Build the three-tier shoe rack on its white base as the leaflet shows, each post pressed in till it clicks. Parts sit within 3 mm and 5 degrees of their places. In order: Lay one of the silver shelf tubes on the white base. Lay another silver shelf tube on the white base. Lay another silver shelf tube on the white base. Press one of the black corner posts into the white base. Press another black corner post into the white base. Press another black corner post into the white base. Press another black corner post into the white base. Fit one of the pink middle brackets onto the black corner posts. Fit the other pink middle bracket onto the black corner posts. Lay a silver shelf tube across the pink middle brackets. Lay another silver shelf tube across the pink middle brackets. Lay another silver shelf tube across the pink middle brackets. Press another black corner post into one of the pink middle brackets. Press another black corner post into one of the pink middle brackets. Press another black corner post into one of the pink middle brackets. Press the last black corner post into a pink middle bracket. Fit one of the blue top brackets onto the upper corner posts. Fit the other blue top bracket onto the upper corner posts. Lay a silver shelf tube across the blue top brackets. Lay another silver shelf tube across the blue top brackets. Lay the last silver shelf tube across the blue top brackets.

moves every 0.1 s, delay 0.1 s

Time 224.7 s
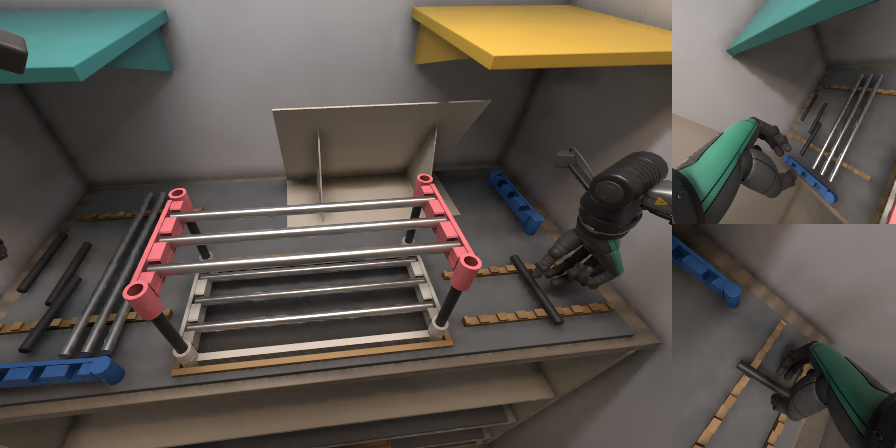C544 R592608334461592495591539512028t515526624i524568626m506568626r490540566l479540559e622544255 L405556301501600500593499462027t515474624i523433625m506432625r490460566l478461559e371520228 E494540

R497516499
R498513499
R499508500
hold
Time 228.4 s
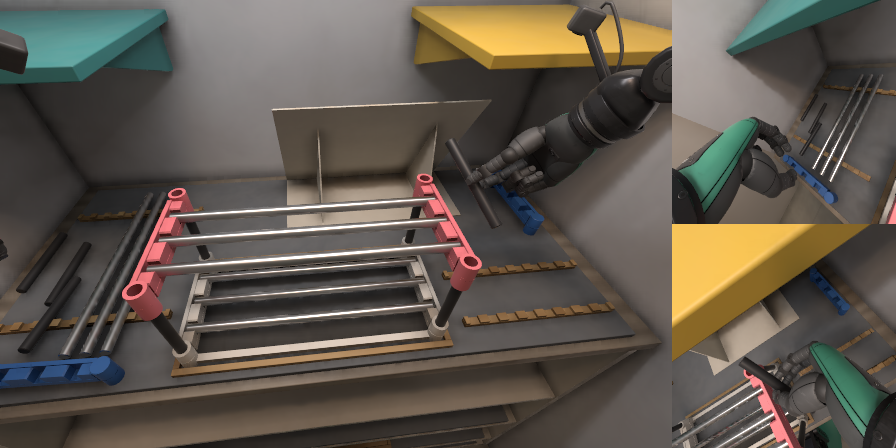C544 R547562344421561496544561566011t515533624i524559626m506558625r490543556l478542551e620545260 L405556300501600500593499462027t515474624i523433625m506432625r490460566l478461559e371520228 E494540

R484482509514492513500e501502496
R490485507515493513500e505497489
R493486507515494513500e506496487
R494488507515494513500
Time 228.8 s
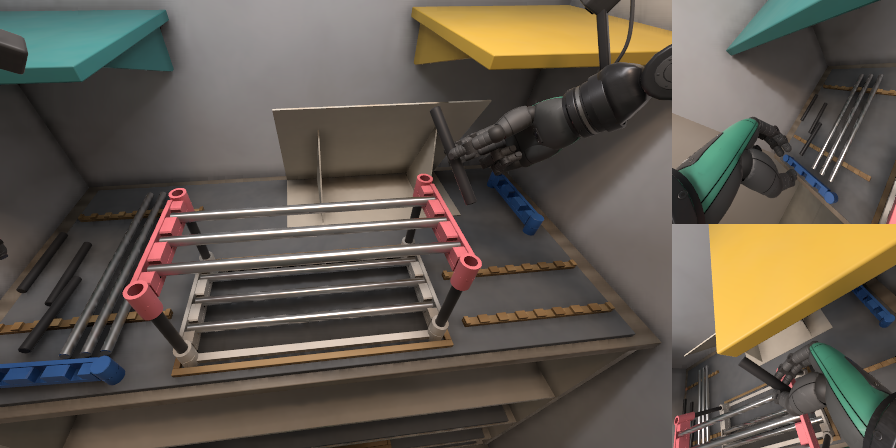C544 R540554348412547496524554581011t515533624i524559626m506558625r490543556l478542551e619547262 L405556301501600500593499462027t515474624i523433625m506432625r490460566l478461559e371520229 E494540

R495489506516494513500
R496490506516495513500
R496490505516495513500
R496491506515494513500
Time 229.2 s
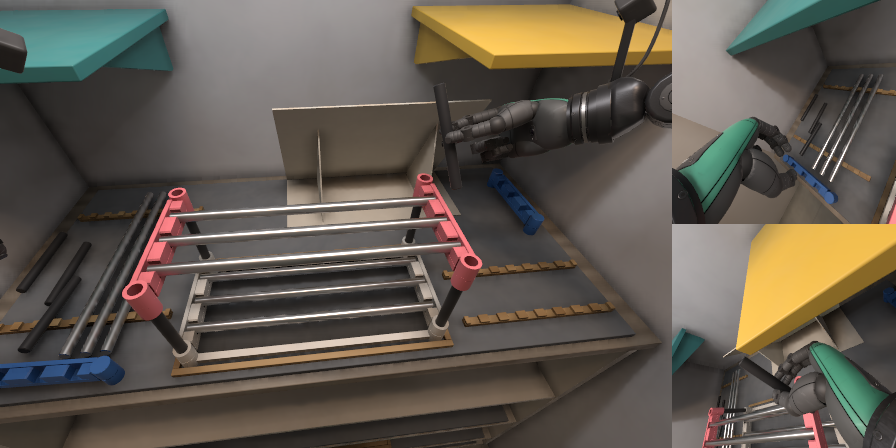C544 R538550350406533496510540591011t515533624i524559626m506558625r490543556l478542551e621548257 L405556300501600500593499462027t515474624i523433625m506432625r490460566l478461559e371520228 E494540

R497491506515494513500
R497492507516495513500
R497493506516495513500
R496494506515494513500
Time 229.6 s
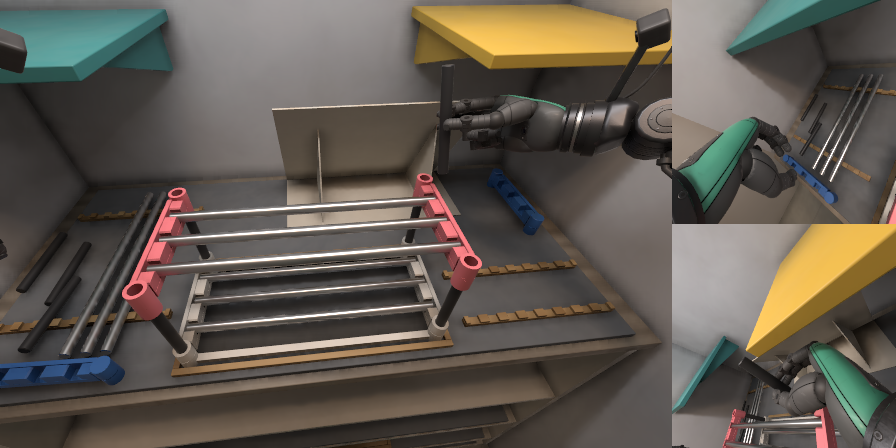C544 R535545353401514492495517598011t515533624i524559626m506558625r490543556l478542551e617560257 L405556301501600500593499462027t515474624i523433625m506432625r490460566l478461559e371520228 E494540

R496500505513495511500
R497511504509496508500
R498516502505498504500
hold
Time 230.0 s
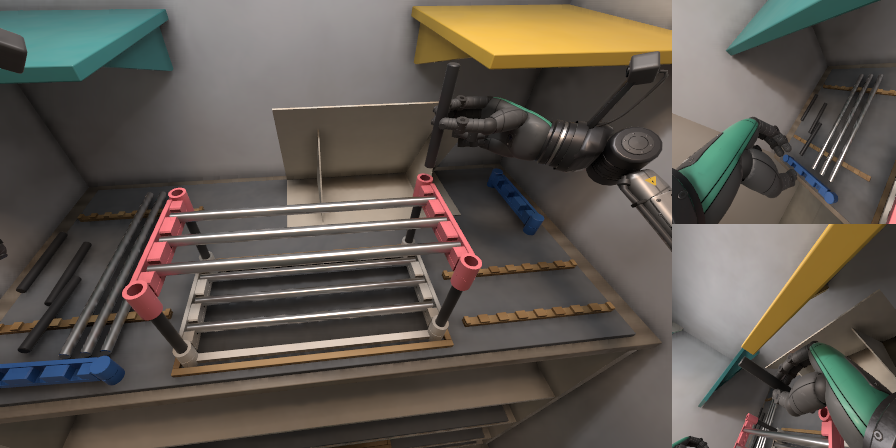C544 R534546354401502487487501599011t515533624i524559626m506558625r490543556l478542551e607575260 L405556300501600500593499462027t515474624i523433625m506432625r490460566l478461559e371520228 E494540

R500502499
hold
hold
R501502501
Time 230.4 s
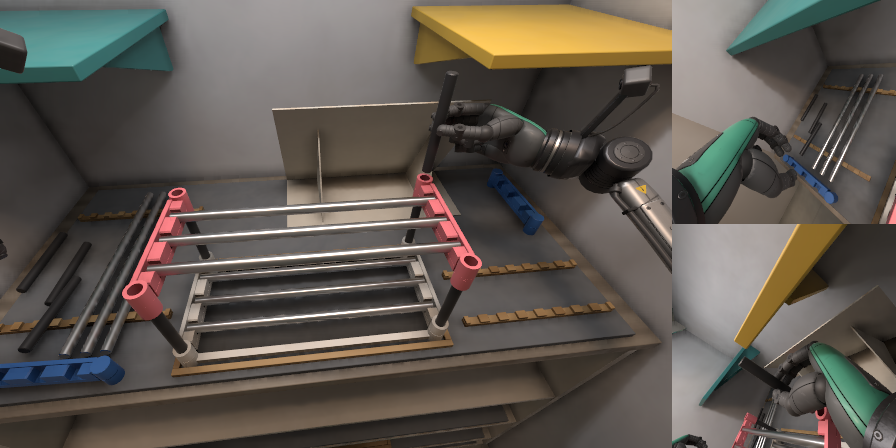C544 R534547354401501487487499599011t515533624i524559626m506558625r490543556l478542551e605577259 L405556301501600500593499462027t515474624i523433625m506432625r490460566l478461559e371520228 E494540

R502504502m500492497
R501505502
R500505501
R500505500
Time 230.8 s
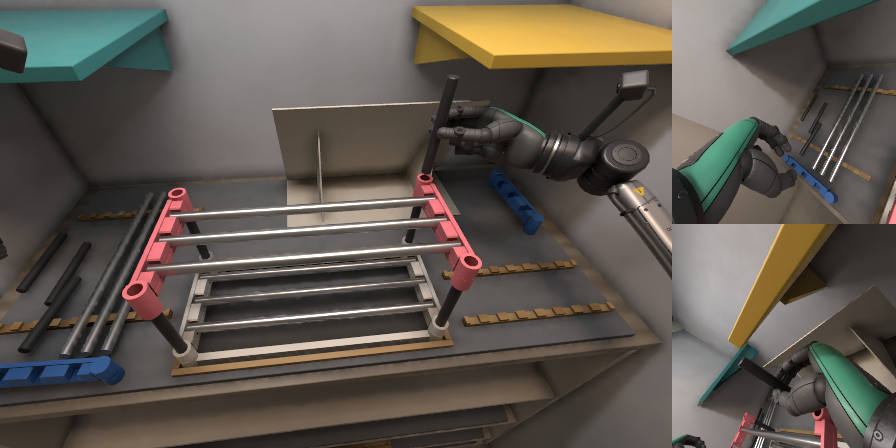C544 R535549355401501487487500599011t515533624i524559626m507559626r490543556l478542551e605578259 L405556301501600500593499462027t515474624i523433625m506432625r490460566l478461559e371520228 E494540

R500505499
R500505499
R500505500
R500504500
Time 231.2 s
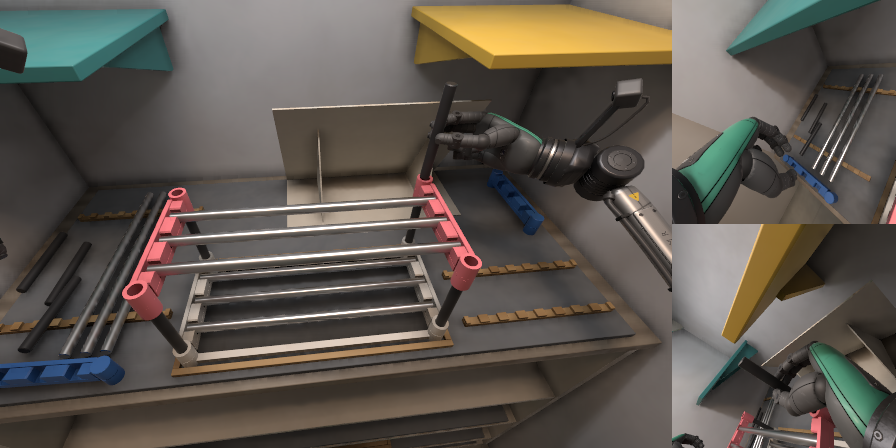C544 R535551355401501487487500599011t515533624i524559626m507559626r490543556l478542551e604579259 L405556301501600500593499462027t515474624i523433625m506432625r490460566l478461559e371520228 E494540

R500503500
hold
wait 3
R500502500t503523491i498488495m499489495
R499506500500500499500t506539479i496479490m498480489r500500501l500499501
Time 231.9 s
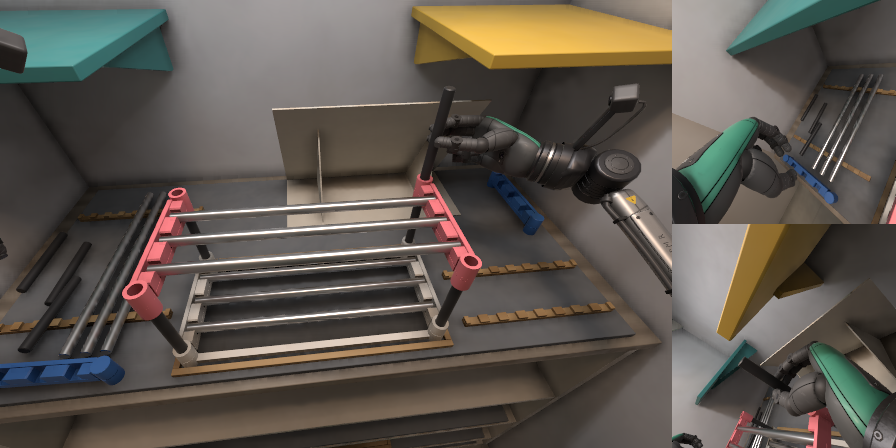C544 R535552355401501487487500599011t515533624i524559626m507559626r490543556l478542551e604579258 L405556301501600500593499462027t515474624i523433625m506432625r490460566l478461559e371520228 E494540

R499509500500500498500t509552463i494471484m497472482
R498510500500500498500t509552463
R499511500t509552463i494470484m498471482r500501499l500501499
R499512500500500499500i494470483
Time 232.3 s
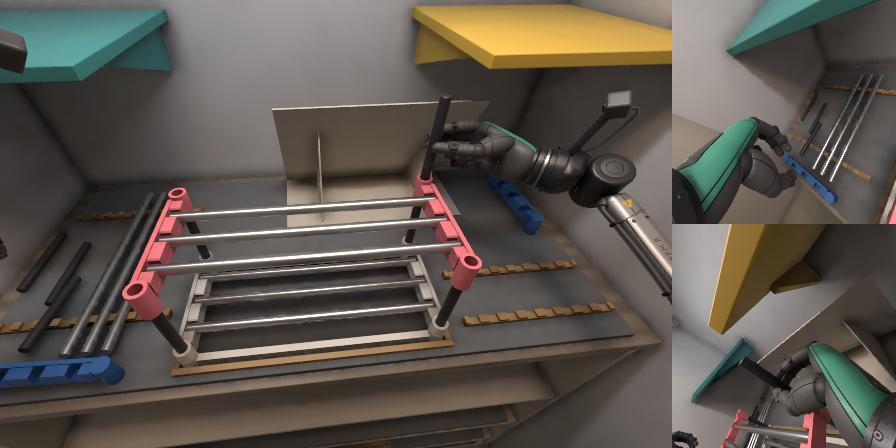C544 R534555355401503487487500599009t515535624i524558625m506558626r490542557l478541552e603580258 L405556301501600500593499462027t515474624i523433625m506432625r490460566l478461559e371520228 E494540

R500512500
R500514500
R500516500t508551463i494470484m498470481
R500517501
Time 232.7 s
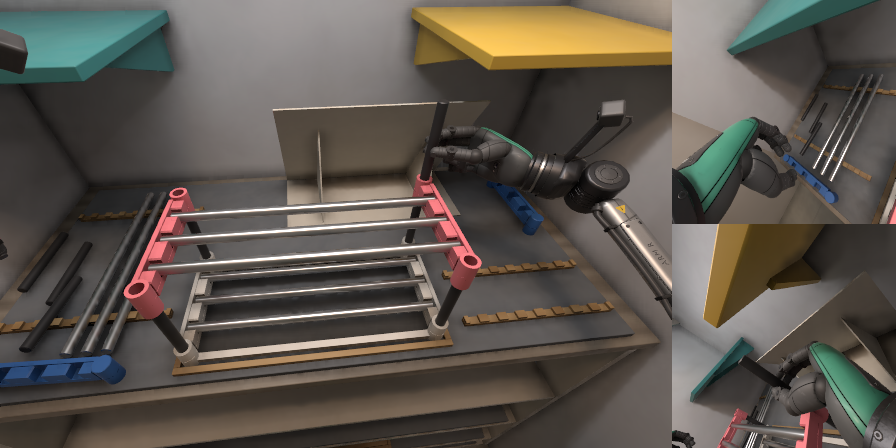C544 R534557355401503487487498599009t517535624i524559626m506559626r490543556l478542551e602581258 L405556301501600500593499462027t515474624i523433625m506432625r490460566l478461559e371520229 E494540

hold
hold
R499512501
R499508501
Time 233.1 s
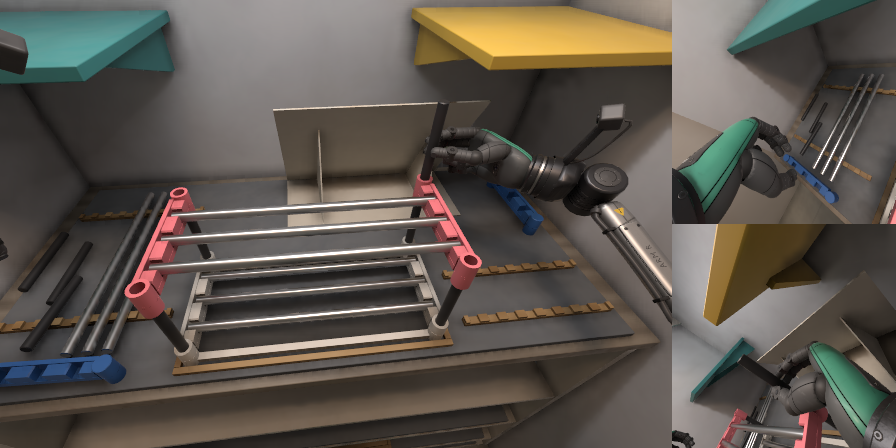C543 R535557355401503487487497599009t519536623i525559626m507559626r490543556l478542551e602582258 L405556301501600500593499462027t515474624i523433625m506432625r490460566l478461559e371520229 E494540

R500504502
R500502501
hold
hold
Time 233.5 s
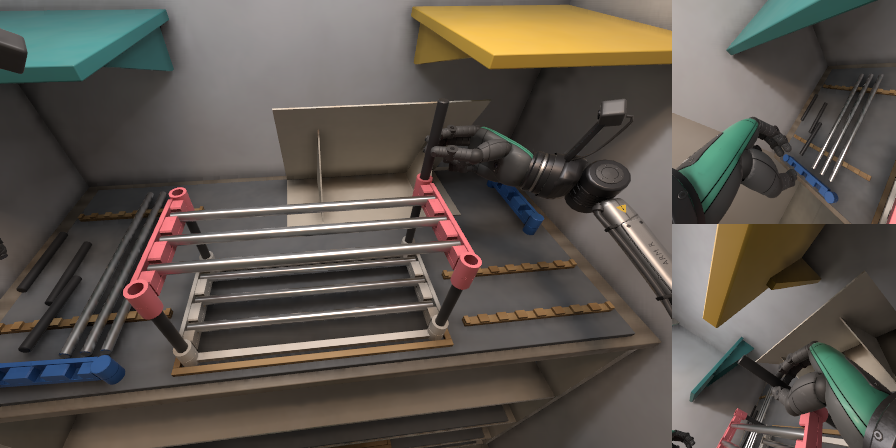C544 R534557355401503487487499599009t517535623i524559626m506559626r490543556l478542551e603581258 L405556301501600500593499462027t515474624i523433625m506432625r490460566l478461559e371520229 E494540

R500503501
hold
hold
R500500501500500500500
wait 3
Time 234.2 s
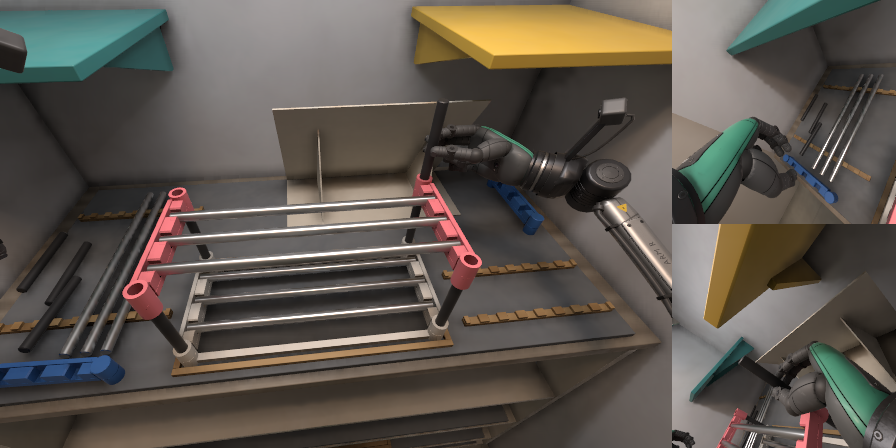C544 R534557355401503487487499599009t517535623i524559626m506559626r490543556l478542551e603581258 L405556301501600500593499462027t515474624i523433625m506432625r490460566l478461559e371520229 E494540

R500500500500500500500
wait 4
Rt504530486i497484494m499484492 L479504499503500501500
Rt500499500i500499500m500499500 L458508497506501502500
Ri500501500m500501500 L445511494508501503500
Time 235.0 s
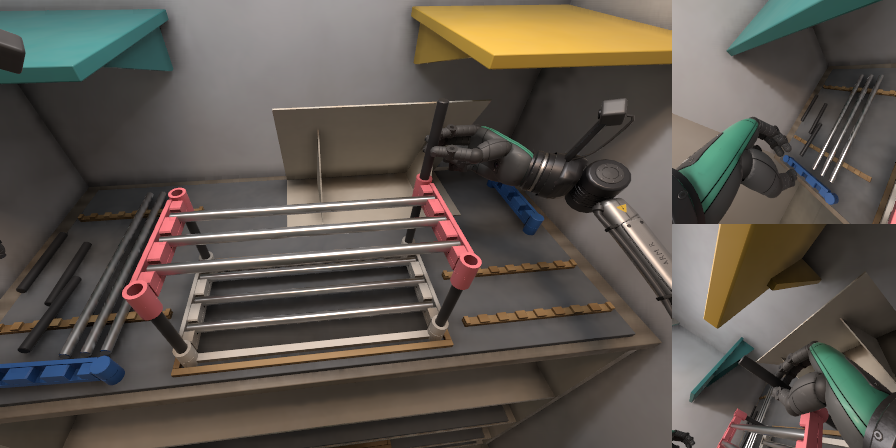C544 R534557355401503487487498599009t517535624i524559626m506559626r490543556l478542551e602581257 L402556300500600501593500462027t515474624i523433625m506432625r490460566l478461559e370522226 E494540

R501499500t500500499i500502500m501502500 L445512491509501503500
R512498501498500499500t500500499i500502499m500502499 L447514488510501503500e511553449
R523496503t500499500i500503500m500502500 L450516485511500504500
R528495503t500493500i500507500m500507499r500498503l501498502 L454520478511498504500
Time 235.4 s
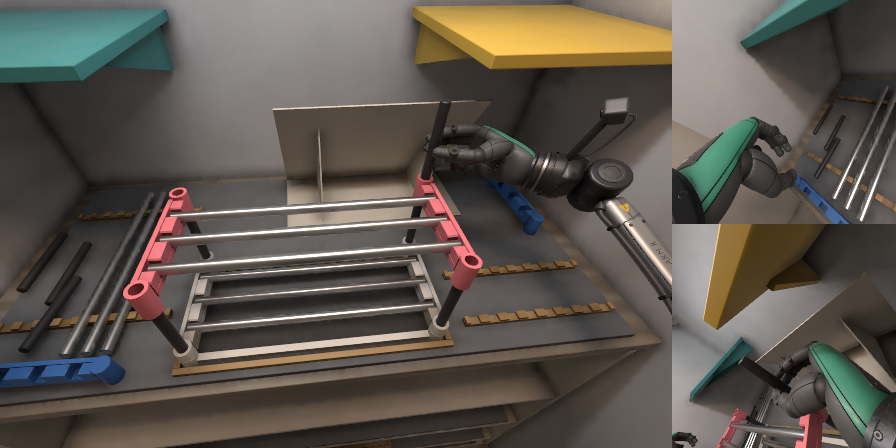C544 R536556355401504487487499599015t516532624i524561626m506561626r490543556l478542551e604580258 L381561297497599513592508461027t515474624i523433625m506432625r490460566l478461559e372543207 E494540

R525494503t499493501r500497504l500499503 L459525473512495503500
R515495501r500498507l501498505 L468533470510491502500
Rt499499501l500499504 L477540471507487502500e533522460
Rt499500500r500499503 L488544477503485501500e524513474
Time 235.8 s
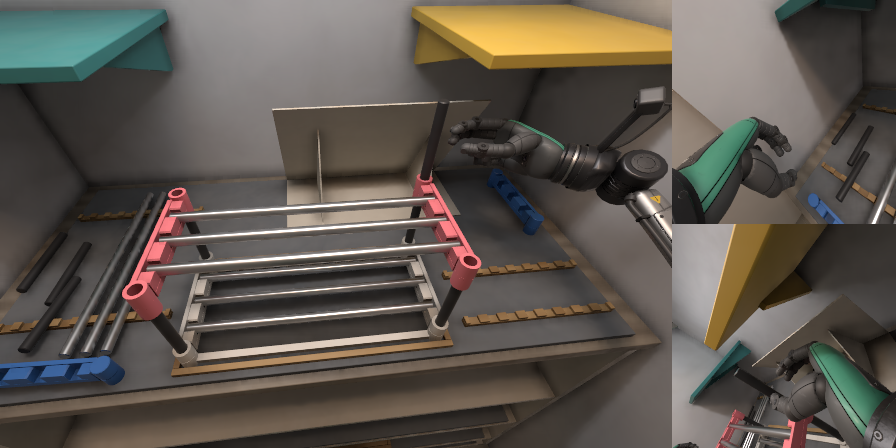C544 R545554357401504487487500599028t516525624i524568626m506568625r490540560l478540554e605578258 L364571288492596527594517469027t515474624i523433625m506432625r490460566l478461559e385561187 E494540

R500501501r500500502l500500502 L496545484500484500500e517516490
Rr500500502 L501541493498483498500e504514507
Rr500500502l501500502 L504539503496483497500
L507535520494483495500
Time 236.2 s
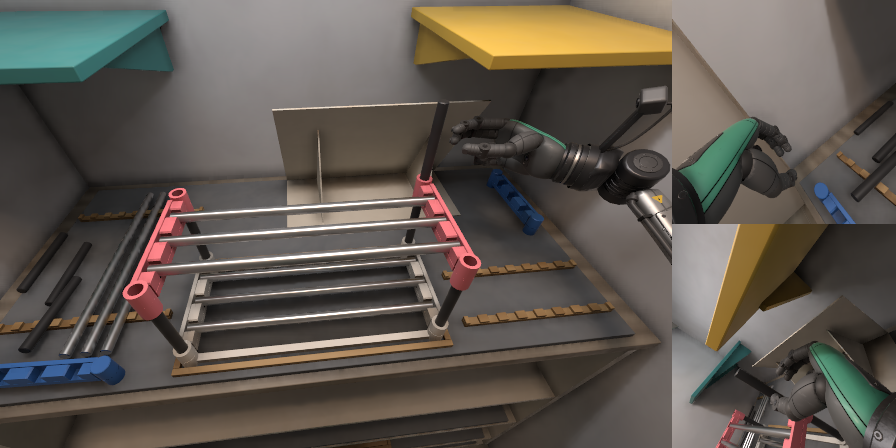C544 R545554357401504487487500599028t515525624i524568626m506568625r490540564l478540558e605578258 L361589280486595527598517491027t515474624i523433625m506432625r490460566l478461559e392567182 E494540

Rr500500501 L509531534493485494500
L507519543494490494500e465480565
L505509546495495494500
L502502543496498494500e480472553
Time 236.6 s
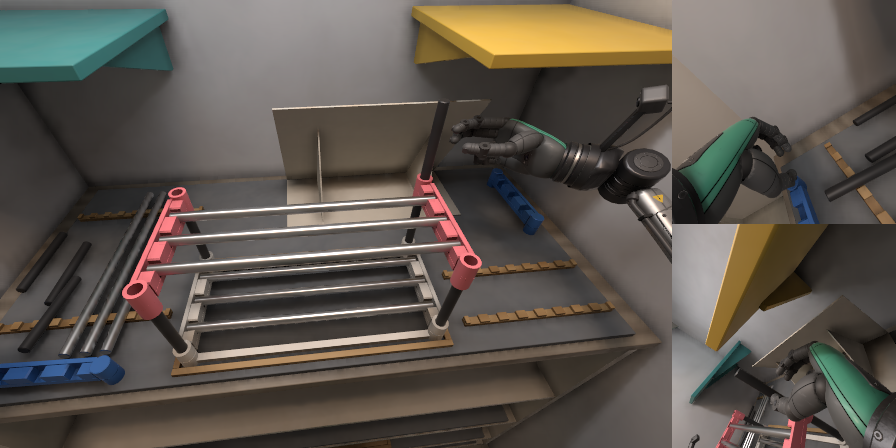C544 R545554356401504487487500599028t515525624i524568626m506568625r490540566l479540559e605578258 L363601289488598517599511509027t515474624i523433625m506432625r490460566l478461559e379564202 E494540

L499498538497499494500e489482542
L498496535498500494500
L498497541498500495500
L498498550498500495500
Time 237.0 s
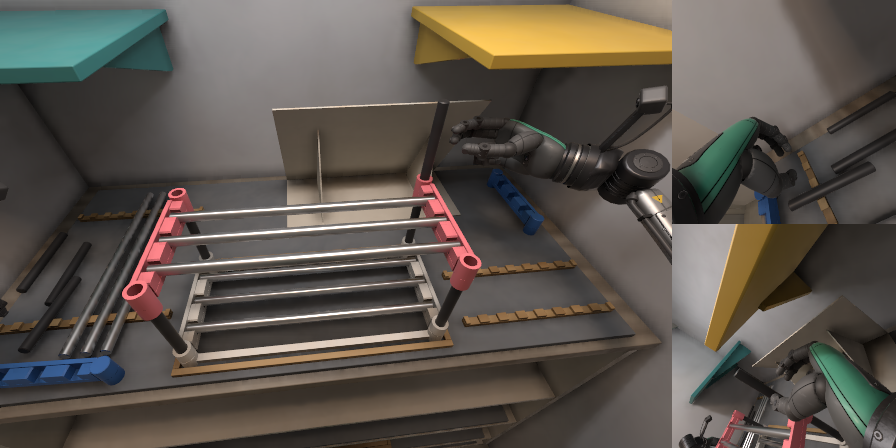C544 R545554357401504487487500599028t515525624i524568626m506568625r490540566l479540559e605578258 L363602307496599511599503512027t515474624i523433625m506432625r490460566l478461559e374557221 E494540

L499500556497499495500
L500503557496499496500
L503507557496500496500
L506510556496500496500
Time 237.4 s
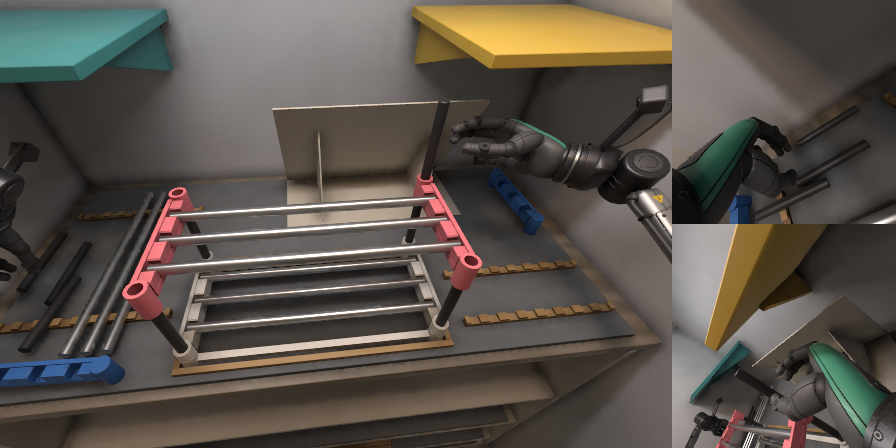C544 R545554356401504487487500599028t515525624i524568626m506568625r490540566l479540559e605578258 L362602325502600507599497514027t515474624i523433625m506432625r490460566l478461559e382567244 E494540

L506512542497500497500
L504514521
L501512504
hold
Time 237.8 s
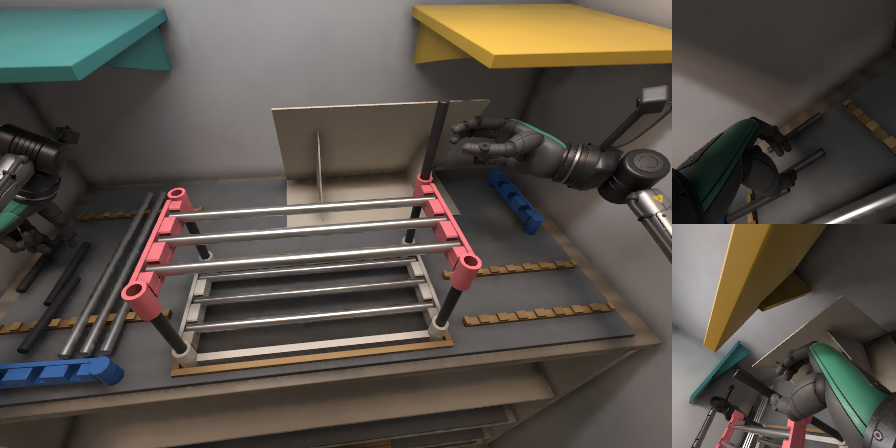C544 R545554356401504487487500599028t515525624i524568626m506568625r490540566l479540559e605578257 L364607344507600501599493514027t515474624i523433625m506432625r490460566l478461559e392566262 E494540

hold
hold
hold
L500507501
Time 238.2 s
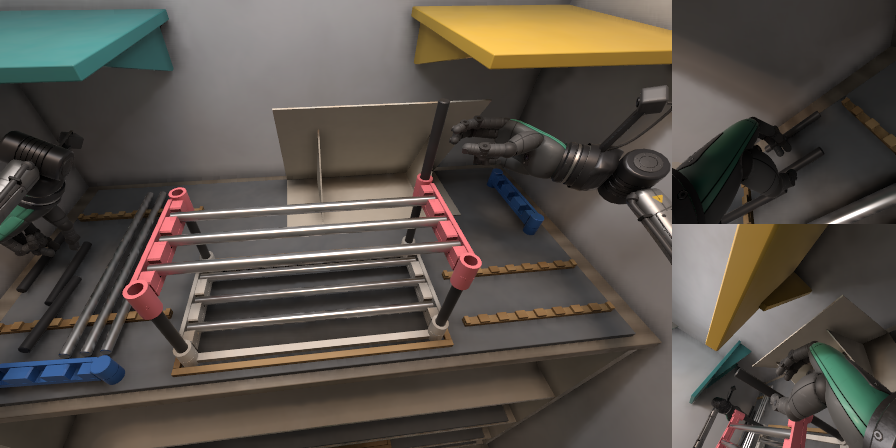C544 R545554357401504487487500599028t515525624i524568626m506568625r490540566l479540559e605578258 L364608344507600501599493514027t515474624i523433625m506432625r490460566l478461559e393567262 E494540

L500514501
L500518500
L500518500
L501517501
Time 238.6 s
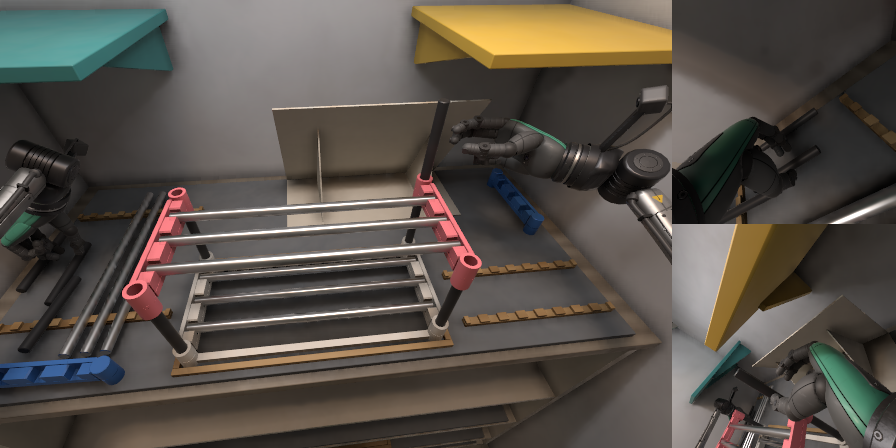C544 R545554357401504487487500599028t515525624i524568626m506568625r490540566l479540559e605578258 L364612344507600501599493514027t515474624i523433625m506432625r490460566l478461559e394568262 E494540

L501514501
L500508500500500501500
hold
Li501499500
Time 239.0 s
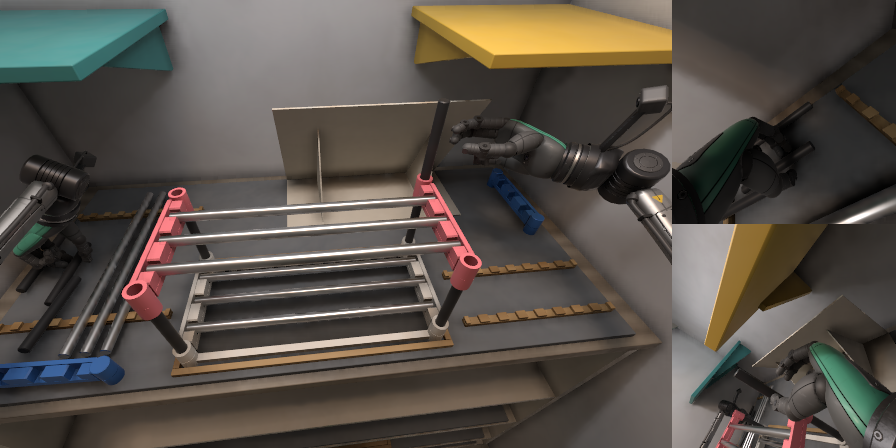C544 R545554356401504487487500599028t515525624i524568626m506568625r490540566l479540559e605578258 L364619344507600501599493514026t515474624i523433625m506432625r490460566l478461559e395570262 E494540

Li501499501
hold
Lt500497500i500503500m500504500
Li500505500
Lt500497501i500505500m500504501
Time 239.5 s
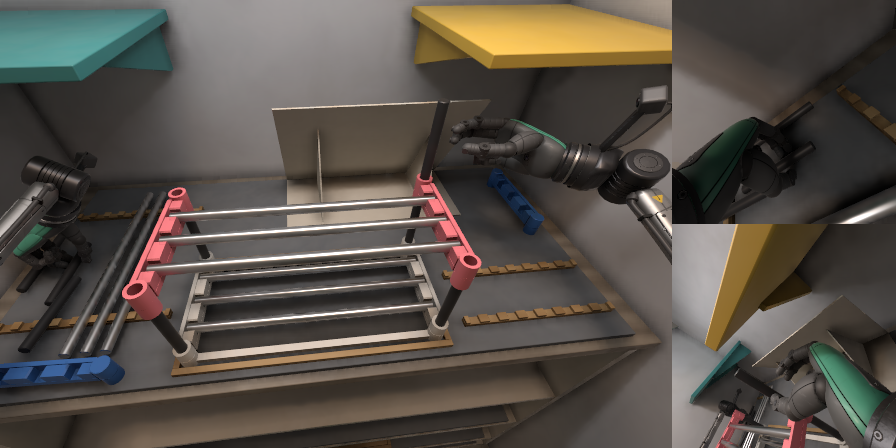C544 R545554357401504487487500599028t515525624i524568626m506568625r490540566l479540559e605578258 L364618344506600501599494514023t515472624i524434625m506434625r490460566l478461559e395570262 E494540

Lt500497500i500505500m500504500
Lt500496500i500506500m500505500
Lt500496500i500506500m500505500
Lt500496500i500506500m500505500
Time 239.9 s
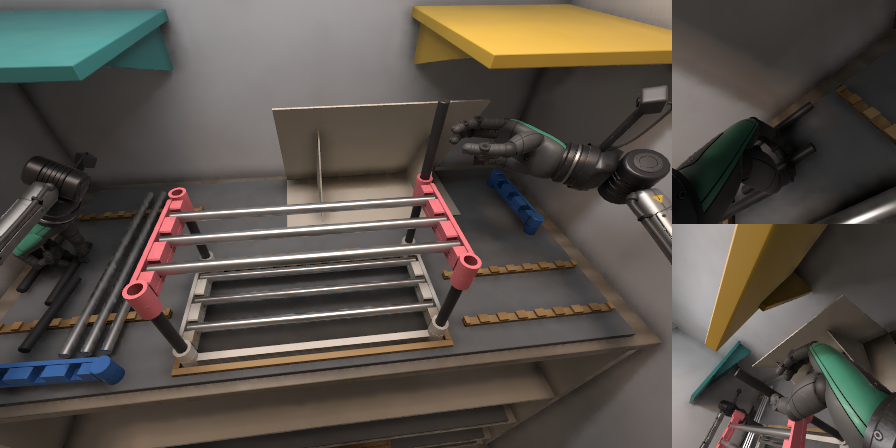C544 R545554357401504487487500599028t515525624i524568626m506568625r490540566l479540559e605578258 L364618344506600501599494514014t515469624i524440626m506440625r490460566l478461559e395570262 E494540

Lt500499500i499502500m500501500
Lt501493498i499504498m500502498r500500499
Lt501486495i498507497m499505497r500500497l501500498
L501501500t502481493i498509496m499507496
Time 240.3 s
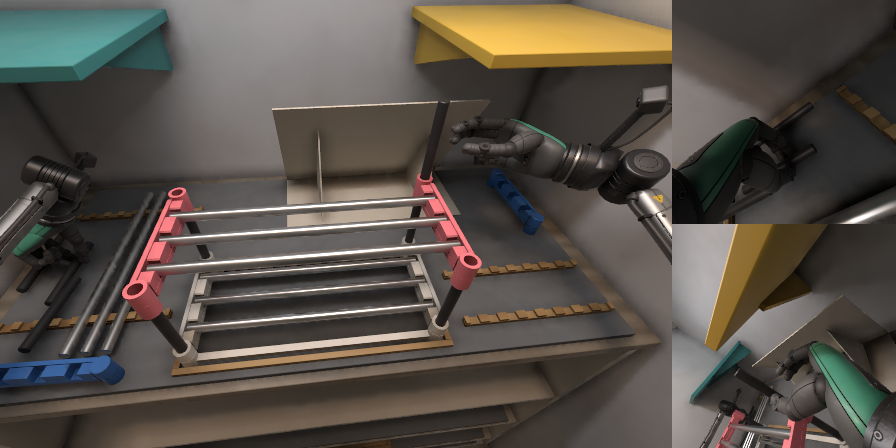C544 R545554357401504487487500599028t515525624i524568626m506568625r490540566l479540559e605578258 L364618344506600501599494514012t515469625i524442626m507441625r490460565l478461559e395570262 E494540

Lt502483494r500500497l501499497
Lt502483495i498510497m500508497r500500497
Ll501500498
Lr500500497l500500498
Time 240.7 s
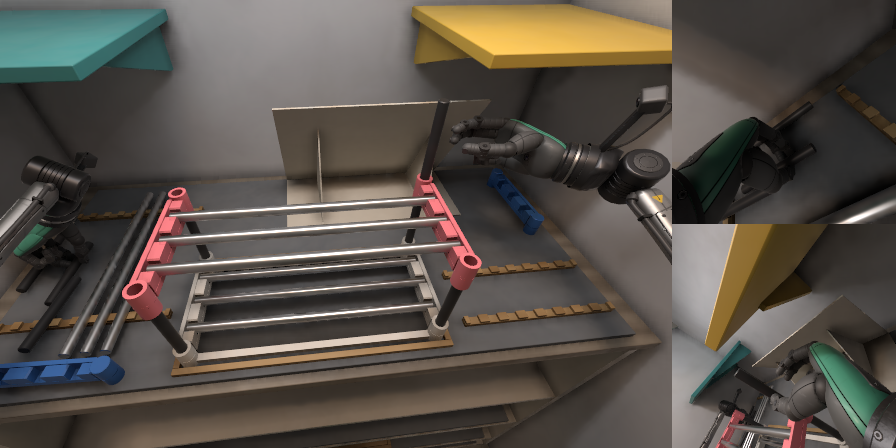C544 R545554357401504487487500599028t515525624i524568626m506568625r490540566l479540559e605578258 L364618344506600501599494514011t515467624i524442626m506442625r490460561l479460556e395570262 E494540

hold
Lr500499497l500500498
L500498500
L500485500m499507497r500499498l500499498e495493501
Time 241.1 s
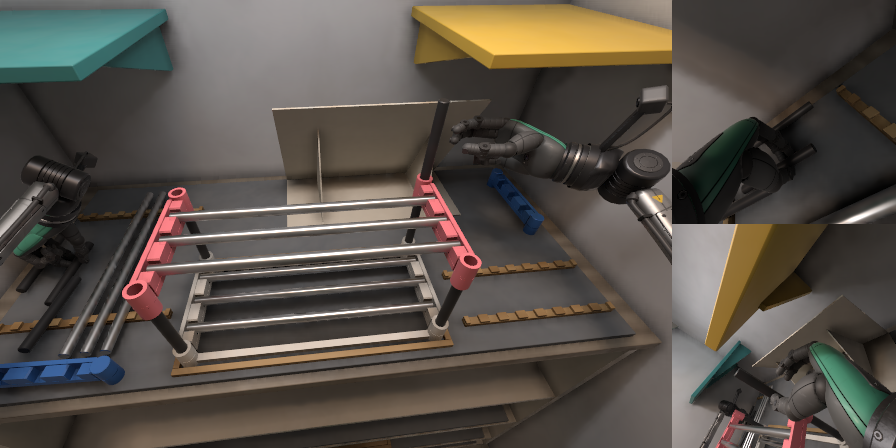C544 R545554357401504487487500599028t515525624i524568626m506568625r490540566l479540559e605578258 L364618344506600501599494514011t515468624i524442626m507442625r490460558l479460553e395570262 E494540

L502471499500500499500
L513464491504504495500
L528467481508509491500r500499499l500499499
L536473474510512489500
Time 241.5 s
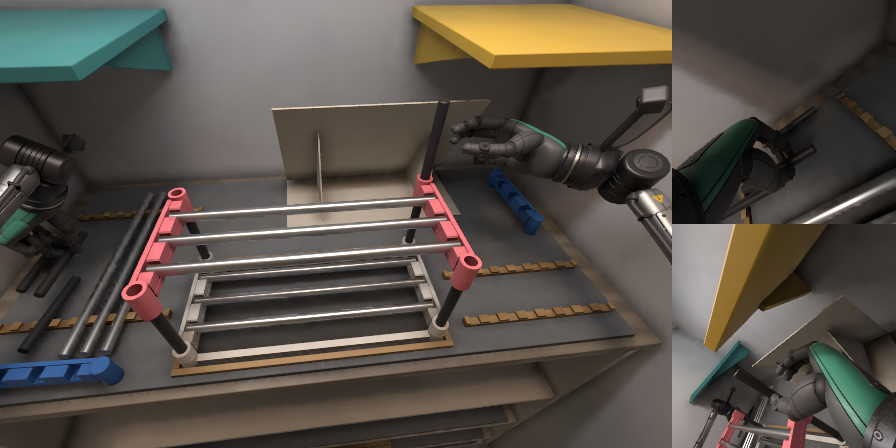C544 R545554356401504487487500599028t515525624i524568626m506568625r490540566l479540559e605578257 L368608342510599505599489511011t515468624i524442626m506442625r490459557l478459552e392568260 E494540

L538478473510512488500
L538481474510512487500r499498499
L538482475511513487500e486501461
L539482475511513487500
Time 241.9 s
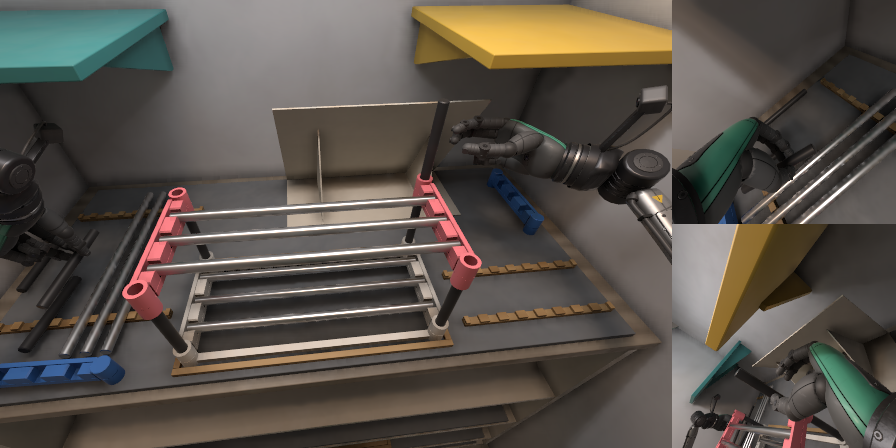C544 R545554357401504487487500599028t515525624i524568626m506568625r490540566l479540559e605578258 L384598333527595517596474491011t515468624i524443626m506442625r490457556l478458551e385571244 E494540

L539481475510513487500
L539478476510513487500
L539475479510513487500
L539471481510513486500
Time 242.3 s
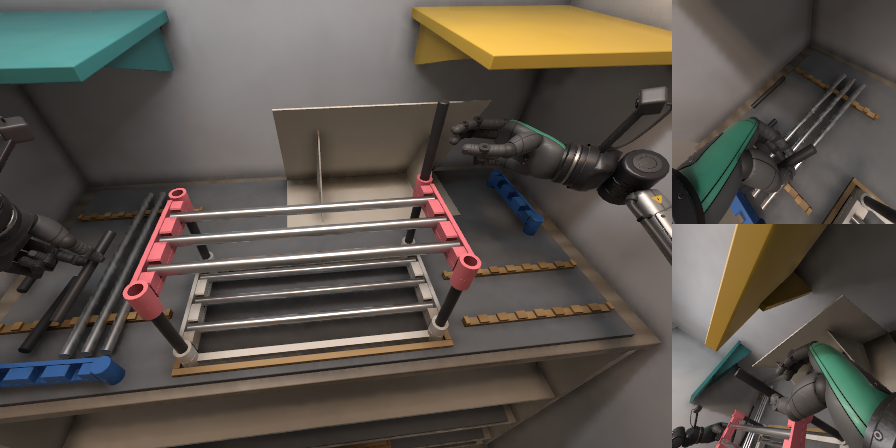C544 R545555357401504487487500599028t515525624i524568626m506568625r490540566l479540559e605578258 L400590324546586524587462470011t515468624i524443626m506442625r489457556l478458551e381571229 E494540

L539468483510512486500
L538464485509512487500
L537460488508512487500
L535457492508512487500
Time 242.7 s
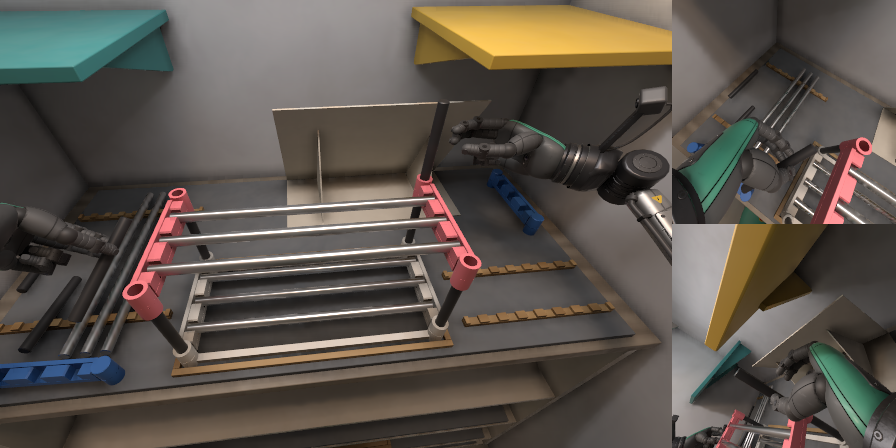C544 R545555357401504487487500599028t515525624i524568626m506568625r490540566l479540559e605578258 L417576318564572526573453451011t514468624i523443626m506442625r489457556l478458551e384576224 E494540

L534455495507512488500
L532453497507511489500
L532453498506510489500
L534455499506510489500
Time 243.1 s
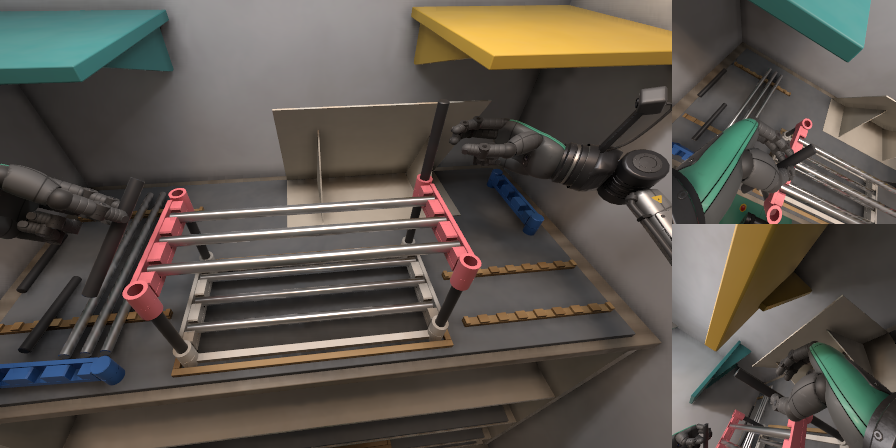C544 R545555357401504487487500599028t515525624i524568626m506568625r490540566l479540559e605578258 L431557316578559522557449435011t514468624i523443626m506442625r489457556l478458551e385576231 E494540

L537458499507510489500
L542463499508510489500
L547468498508511489500
L551475498509511490500
